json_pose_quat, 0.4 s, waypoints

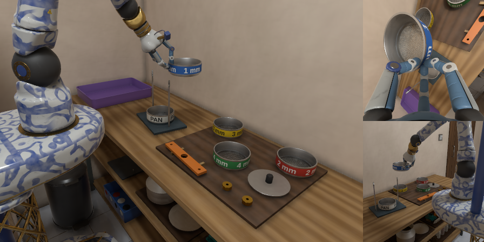R 519 -14 323, 54 -22 -81, -75 31 -59, 5, tips 0 -16 147, 8 5 145, -4 5 145. Base. Camera -156 -725 553, 66 61 -43, 69 -72 3
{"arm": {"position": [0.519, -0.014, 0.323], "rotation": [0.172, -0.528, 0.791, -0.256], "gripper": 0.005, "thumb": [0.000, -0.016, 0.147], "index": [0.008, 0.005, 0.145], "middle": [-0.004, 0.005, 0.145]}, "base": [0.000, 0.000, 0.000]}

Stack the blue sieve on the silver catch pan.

{"arm": {"position": [0.528, 0.103, 0.320], "rotation": [0.164, -0.502, 0.809, -0.259], "gripper": 0.000, "thumb": [0.000, -0.009, 0.144], "index": [0.005, 0.003, 0.142], "middle": [0.000, 0.000, 0.142]}}
